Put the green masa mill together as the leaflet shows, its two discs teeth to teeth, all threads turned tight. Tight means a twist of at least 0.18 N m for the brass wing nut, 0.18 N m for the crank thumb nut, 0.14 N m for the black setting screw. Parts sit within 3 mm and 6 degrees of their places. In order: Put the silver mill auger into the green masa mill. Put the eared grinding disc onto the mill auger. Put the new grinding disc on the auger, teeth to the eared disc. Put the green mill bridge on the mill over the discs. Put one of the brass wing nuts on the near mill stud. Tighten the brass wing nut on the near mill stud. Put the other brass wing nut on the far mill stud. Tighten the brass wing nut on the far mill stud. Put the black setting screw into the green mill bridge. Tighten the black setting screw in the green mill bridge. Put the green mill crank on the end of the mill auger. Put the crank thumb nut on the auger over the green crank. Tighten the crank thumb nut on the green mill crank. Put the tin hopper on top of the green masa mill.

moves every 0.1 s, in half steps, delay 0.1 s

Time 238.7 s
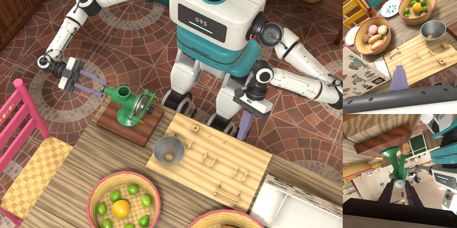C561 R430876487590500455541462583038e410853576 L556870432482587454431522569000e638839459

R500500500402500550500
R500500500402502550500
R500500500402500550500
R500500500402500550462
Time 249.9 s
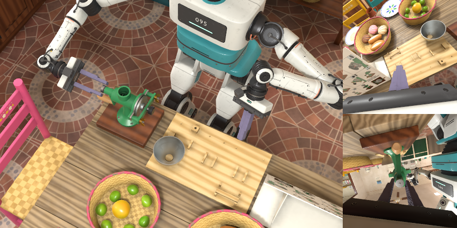C561 R429876487589500455543475587038e410853576 L556870432482587454431522569000e638839459

R500500500402500550500
R500500500402500550500
R500500500402500550462
R500500500402500550500
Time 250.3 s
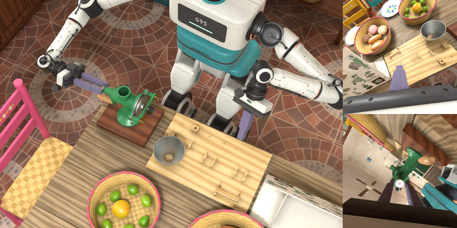C561 R429876487590500455537555574038e411857576 L556870432482587454431522569000e638839459

R500500500416500542500
R500500500484500507500
R500500500557500471500
R500502500594500452500
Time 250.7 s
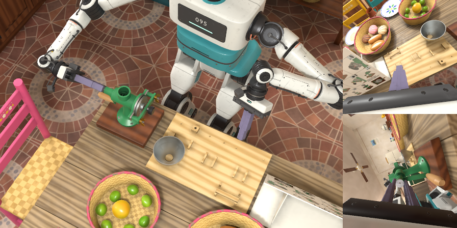C561 R429876487590500455526581552027e412859576 L556870432482587454431522569000e638839459

R500502500594500454500
R500502500557500473500
R500502500520500491500
hold
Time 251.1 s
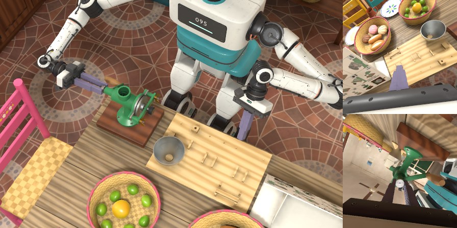C561 R429876487589500455542535584027e411857576 L556870432482587454431522569000e638839459

hold
R500502500527500487500
R500502500549500476500
R500502500537500484500
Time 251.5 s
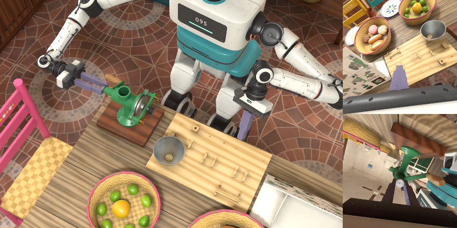C561 R430876487589500455544520587027e411857576 L556870432482587454431522569000e638839459

R500502500512500495500
hold
hold
R500502500527500487500
R500502500549500476500
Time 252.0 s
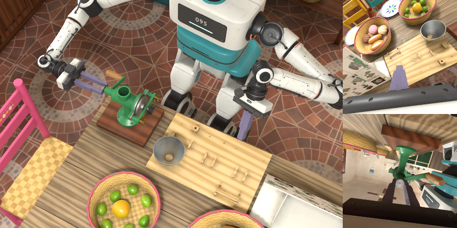C561 R430876487589500455545509589027e411856576 L556870432482587454431522569000e638839459

R500502500537500482500
hold
hold
R500502500535498484500e496488496
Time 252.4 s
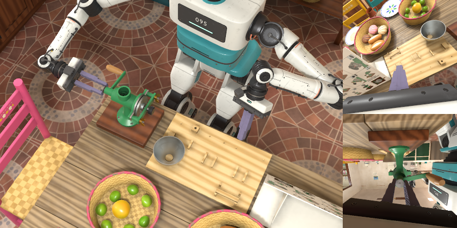C561 R430876487589500455545483588027e410855577 L556870432482587454431522569000e638839459

R500502500570498465500
R500502502584500458500
R500502502584500458500
R500502502582498460500
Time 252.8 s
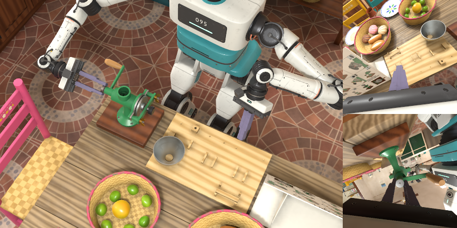C561 R430876487589500455536441572027e409853576 L556870432482587454431522569000e638839459

R500502500578498461500
R500502500549500476500
hold
hold
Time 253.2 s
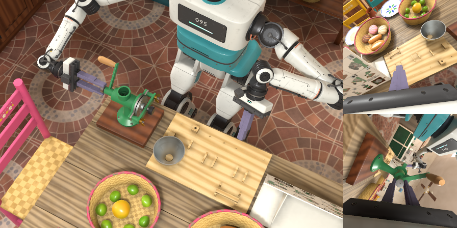C561 R430876487589500455516407532027e409851576 L556870432482587454431522569000e638839459

R500502500502500500500
hold
hold
R500502502527500487500
R500502502547500476500
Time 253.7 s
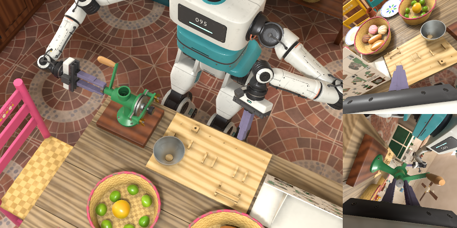C561 R430876487589500455514405528027e409851576 L556870432482587454431522569000e638839459

R500502500535498484500
R500502500514498495500
hold
hold
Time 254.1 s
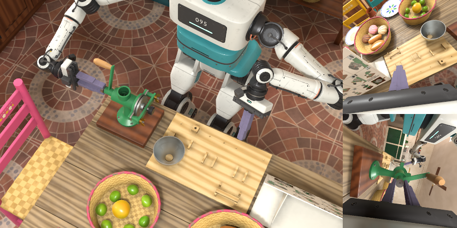C561 R430876487590500455504400508027e409850575 L556870432482587454431522569000e638839459

R500502500500500500511
hold
hold
R498500500
R498498500500500500500
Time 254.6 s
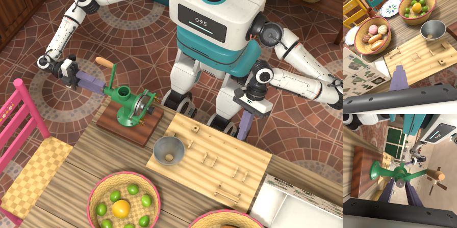C561 R429877487590500455504400507038e409850575 L556870432482587454431522569000e638839459

hold
hold
hold
hold
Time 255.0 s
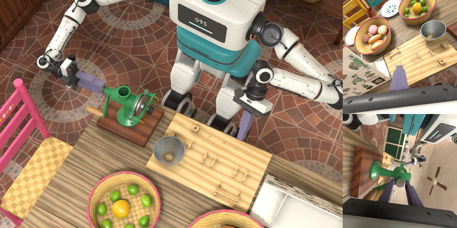C561 R429877487590500455504400507038e409850575 L556870432482587454431522569000e638839459

hold
hold
hold
R500500500459500520500
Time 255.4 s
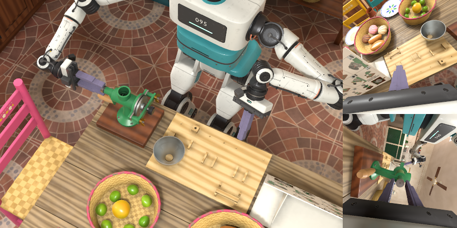C561 R429876487590500455504400507038e409850575 L556870432482587454431522569000e638839459

R500500500418500542500
R502500500404500550500
R502500500402500550500
R500500500402500550500e502508500
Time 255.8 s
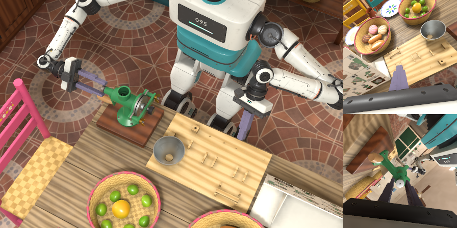C561 R430876487589500455530426560038e409852576 L556870432482587454431522569000e638839459

R498500500402500550500
R500500500402500550500
R500502500402500550500
R500500500402500550500
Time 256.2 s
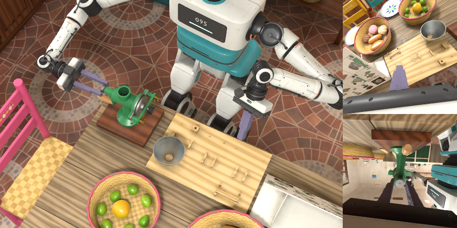C561 R430876487590500455545500590038e410854576 L556870432482587454431522569000e638839459

R500500500402500550500
R500500500402500550500
R500500500402500550462
R500500500402500550500
